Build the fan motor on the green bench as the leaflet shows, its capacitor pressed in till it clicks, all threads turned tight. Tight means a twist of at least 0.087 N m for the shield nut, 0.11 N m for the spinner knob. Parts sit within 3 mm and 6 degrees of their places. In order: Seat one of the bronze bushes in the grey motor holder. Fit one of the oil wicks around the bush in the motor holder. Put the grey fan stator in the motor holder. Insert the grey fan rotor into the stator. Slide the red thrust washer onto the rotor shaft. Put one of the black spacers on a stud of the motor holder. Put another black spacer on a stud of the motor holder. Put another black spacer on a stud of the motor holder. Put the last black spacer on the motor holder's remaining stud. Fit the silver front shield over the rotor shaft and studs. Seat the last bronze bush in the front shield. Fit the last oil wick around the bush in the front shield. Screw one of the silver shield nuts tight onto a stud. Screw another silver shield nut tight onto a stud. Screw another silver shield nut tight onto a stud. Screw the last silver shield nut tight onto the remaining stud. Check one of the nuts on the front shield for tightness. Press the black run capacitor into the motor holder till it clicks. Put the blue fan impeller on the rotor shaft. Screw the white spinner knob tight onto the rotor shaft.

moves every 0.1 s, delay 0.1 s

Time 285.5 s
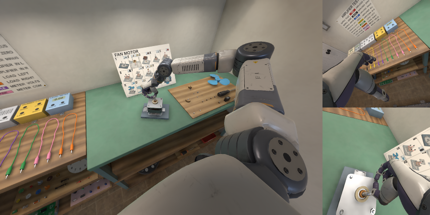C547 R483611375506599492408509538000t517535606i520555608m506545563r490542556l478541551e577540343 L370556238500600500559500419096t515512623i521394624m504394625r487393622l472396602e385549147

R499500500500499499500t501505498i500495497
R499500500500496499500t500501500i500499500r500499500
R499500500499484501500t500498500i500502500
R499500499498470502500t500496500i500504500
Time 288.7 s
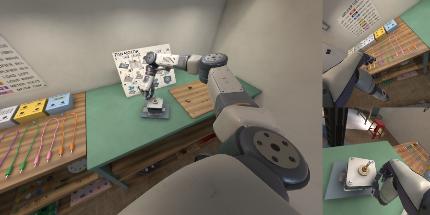C547 R483611374508599492438499422000t518535606i519556608m506543569r491540561l479540555e551551351 L370555238500600500559500419096t515512623i521394624m504394625r487393622l472396602e385549147

R501500502505563495500i501494497m500500497l500500498e555487485
R500500501505559496500t501507497i501493496m500500497r500501497l500501498
R500499501504554497500m500500497l500501498e531479487
R500499501504548498500t501508497i501492496m500501498r499501498
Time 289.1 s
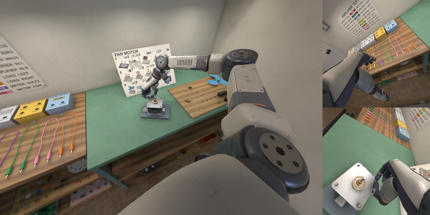C547 R483611375508599492401508491000t517535605i519555607m506543565r491540558l479540553e571546347 L370555238500600500559500419096t515512623i521394624m504394625r487393622l472396602e385549147

R500499501503541498500m500501498r499501499l500501499e510479493
R500499500502527499500m500501499l500501499
hold
R499500500500503500500r500502499l500501499
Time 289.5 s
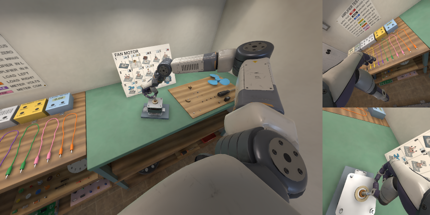C547 R483611375506599492407509537000t517535606i519555608m506544563r490541557l478541551e577540343 L370556238500600500559500419096t515512623i521394624m504394625r487393622l472396602e385549147

hold
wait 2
Rt501504498i501496498
R499500500500497500500t500501500i500499500
R499500500499484501500t500498500i500502500
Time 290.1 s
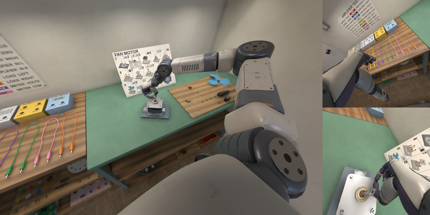C547 R483611375506599492408509538000t517535606i519555608m506545563r490543556l478542551e577539343 L370556238500600500559500419096t515512623i521394624m504394625r487393622l472396602e385549147

R499500500498469502500t500496502i499504500
R499500500497458503500t500497501
R499499500496452504500t500498500i500502500
R499499499496447505500t500501499i500502500m500499502r500499502l500499501
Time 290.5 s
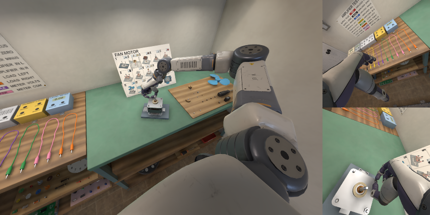C547 R483611375507599492401508507005t517532607i518558608m506545563r490543556l478542551e575543345 L370556238500600500559500419096t515512623i521394624m504394625r487393622l472396602e385549147

R499499498496441505500m500499506r500498504l500498504e456515515
R499500498496435506500i500502500r500497505l501497504
R499500498495432506500m500500506r500499506l501498505e433510513
R500502498495431505500m500500506
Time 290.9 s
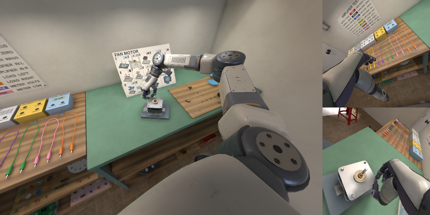C547 R483611374507599493422501437004t517533606i518560608m506543568r490541559l478540554e561549350 L370556238500600500559500419096t515512623i521394624m504394625r487393622l472396602e385549147

R500502499496432505500r500500504e431505503
R501502499496436504500m500500502l500500502
R501500499497456502500m500500501r500500502
R501500499499480500500l500500502
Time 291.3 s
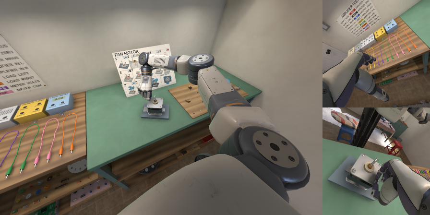C547 R483611374505600492499492400004t517533606i518561608m506543573r490540564l479539557e537553352 L370556238500600500559500419096t515512623i521394624m504394625r487393622l472396602e385549147

Rr500500501
hold
hold
Rt500505500i500495500
